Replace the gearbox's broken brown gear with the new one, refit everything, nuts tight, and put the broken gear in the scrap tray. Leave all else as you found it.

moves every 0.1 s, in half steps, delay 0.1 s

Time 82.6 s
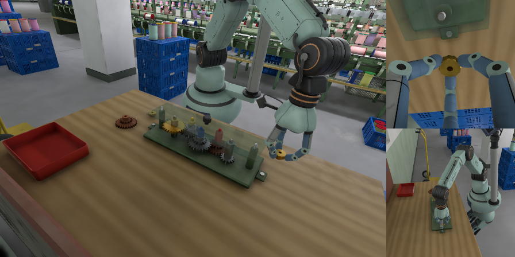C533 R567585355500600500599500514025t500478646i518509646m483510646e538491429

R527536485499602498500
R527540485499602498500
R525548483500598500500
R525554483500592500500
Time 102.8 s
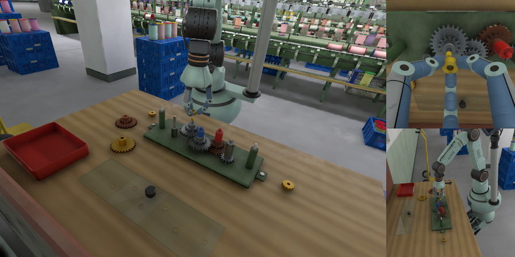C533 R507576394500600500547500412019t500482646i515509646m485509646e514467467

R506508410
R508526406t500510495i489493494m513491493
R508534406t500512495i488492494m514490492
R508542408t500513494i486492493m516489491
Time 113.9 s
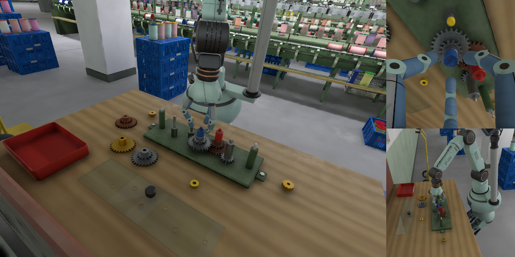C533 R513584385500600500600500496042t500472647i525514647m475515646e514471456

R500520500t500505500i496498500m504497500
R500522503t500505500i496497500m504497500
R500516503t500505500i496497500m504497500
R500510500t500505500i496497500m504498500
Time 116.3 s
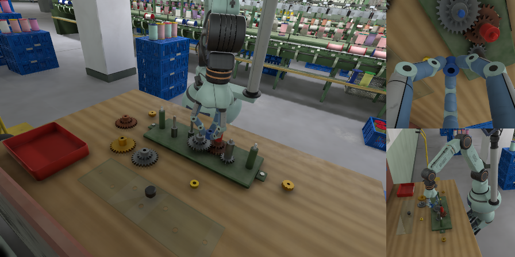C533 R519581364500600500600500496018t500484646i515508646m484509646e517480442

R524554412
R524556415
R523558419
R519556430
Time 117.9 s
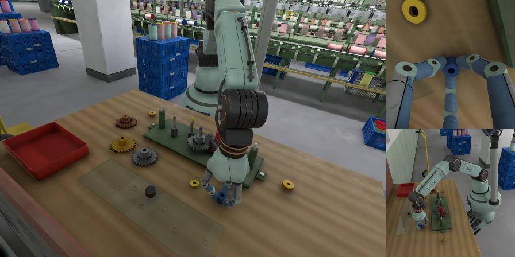C533 R527605336500600500600500496020t500484646i515509646m482510646e521507415

R500480500t500495500i504502500m496502500
R498460504t500485500i511507500m489506500
R494440524t500487500i509505500m492505500
R488430545t500491500m495503500
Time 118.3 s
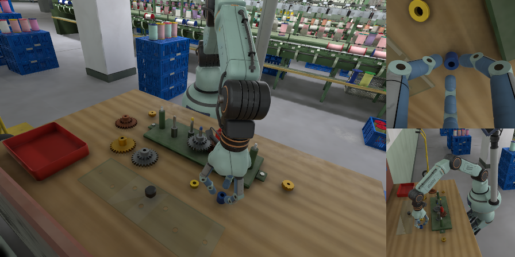C533 R527597338500600499600500496041t500472647i523514646m474514646e521502419

R481432564t500498500
R476440576
R474446586
R474454589
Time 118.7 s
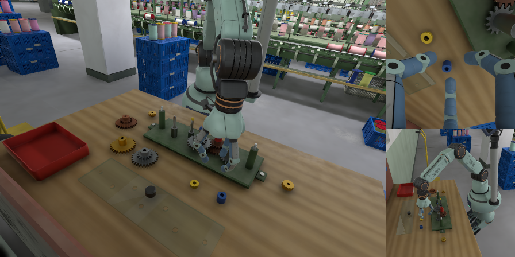C533 R522584354500600499600500496045t500469646i526515646m473515646e518486434

R474462592503500500500
R474470595
R474484592
R474500586
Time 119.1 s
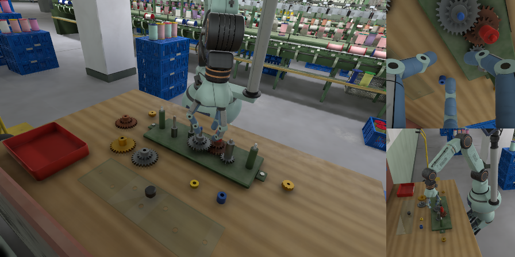C533 R516578374500600499600500496045t500469646i526515646m473515646e515474451

R481518567
R489532542
R493532519
R498524507
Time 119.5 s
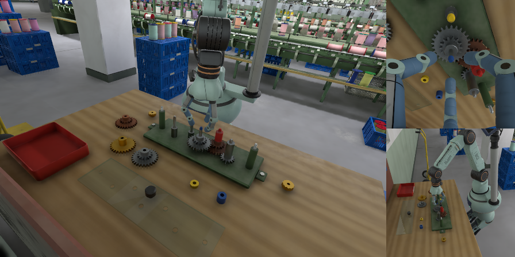C533 R513583385500600500600500496045t500469646i526515646m473515646e514471457

hold
R500504500
hold
R500500500
R500502500t500505500i497498500m504498500
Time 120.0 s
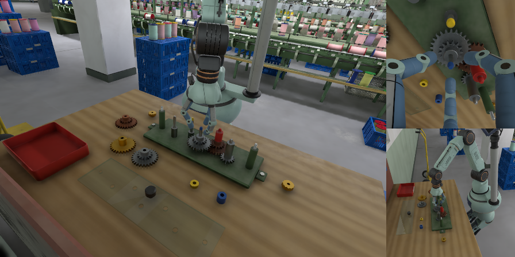C533 R513585385500600500600500496045t500469646i526515646m473515646e514471456

R500514500
R502526499t500505500m504498500
R502534499t500505500i497498500m504498500
R500536500t500505500i497498500m504498500
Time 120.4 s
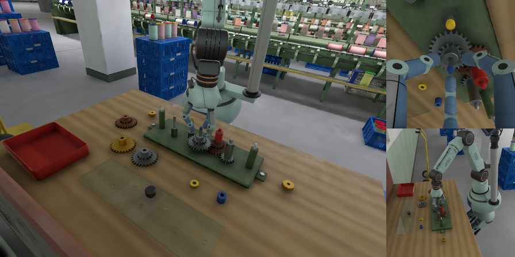C533 R513590385500600500600500496036t500475646i523513646m477513646e514473453

R500528500t500505500i497498500m504498500
R500516500t500505500i497498500m504498500
R500508500t500505500i497498500m504498500
Rt500502500i497498500m504498500
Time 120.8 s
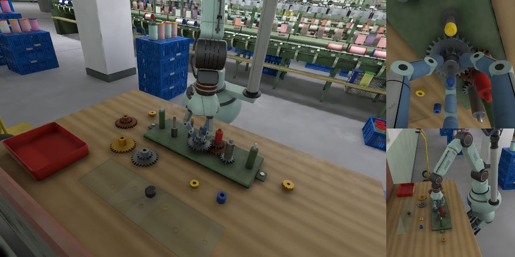C533 R513594385500600500600500496026t500481647i519511646m482511646e514474450

Rt500499500i497498501m504498500
Ri496498501m500499500
Rm499500500
Rt500502499i498499499m502499499
Rt500512495i487493492m515492493
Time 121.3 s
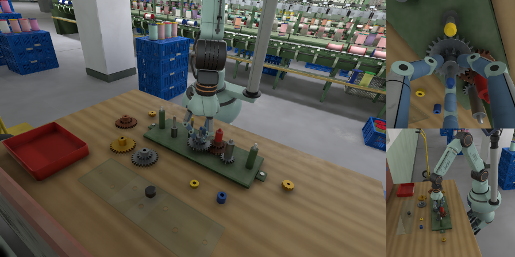C533 R513594385500600500600500496024t500480647i517509647m482510647e514474450

Rt500519491i478487486m524487486
Rt500519491i477487485m524486485
hold
R500492500
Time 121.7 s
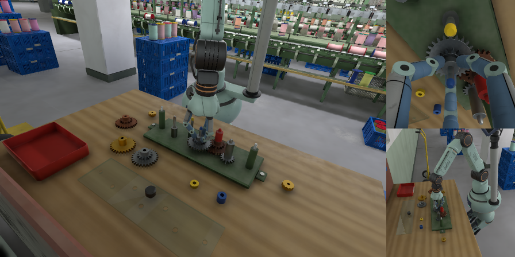C533 R513594385500600500600500496019t500482646i515508646m485509646e514474450

R500480500
R500460500t500519490i476487484m524486484
R500438500t500521488i473485481m527484481
R500418500t500524486i471484478m530483478
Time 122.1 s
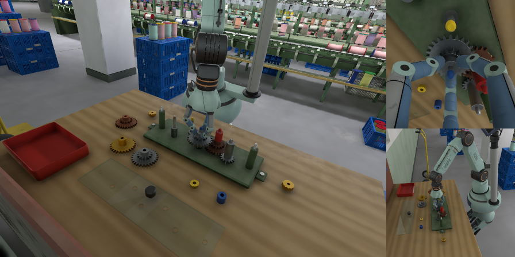C533 R513587385500600500600500496019t500483646i515509646m485509646e514472455

R500408500t500525485i470483477m531482476
R492418491
R482442476t500524486
R467478459
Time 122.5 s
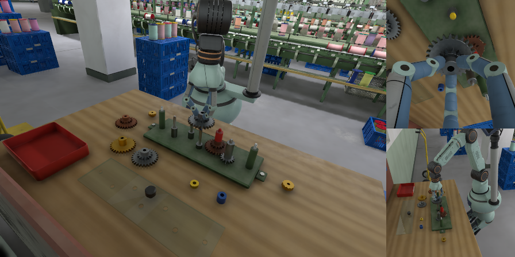C533 R512570383500600500600500496019t500483646i515508646m485509646e514469461

R456514443
R450542437
R452558439
R454566444
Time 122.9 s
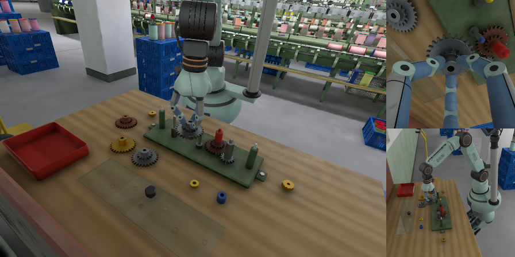C533 R502577370500600501600500496019t500483646i515508646m485509646e511477447

R457572447
R463572455
R473568466
R483556478
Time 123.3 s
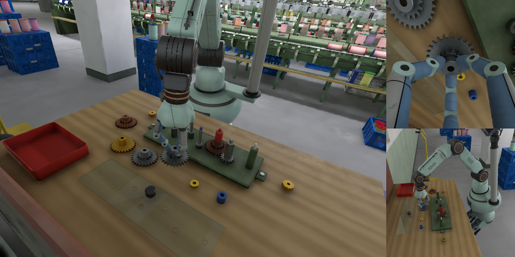C533 R494593360500600501600500496019t500483646i515508646m485509646e506488434

R489546488
R496532495
R499522498
R500512500
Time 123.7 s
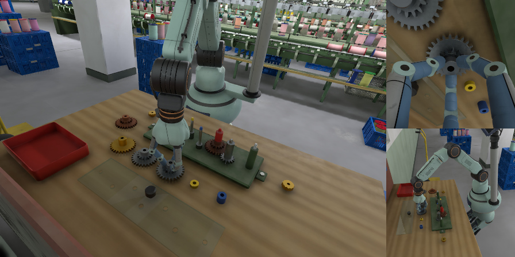C533 R492602358500600500600500496019t500483646i515508646m485509646e505492430

hold
hold
R501504502t500513494i483491491m517489490
Rt500501500i499500500m501500500
R500504500t500498500i502501500m498501500
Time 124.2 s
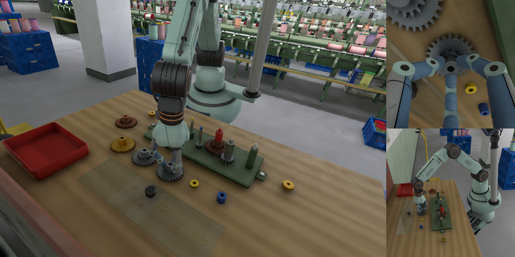C533 R492602358500600500600500496019t500483646i516508646m485509646e505492430

R500502500t500496500i503502500m497502500
R500486500t500490500i508505500m491505500
R501462502500502500500t500489500i509506500m490505500
R509446508500512500500t500493500i507504500m493503500
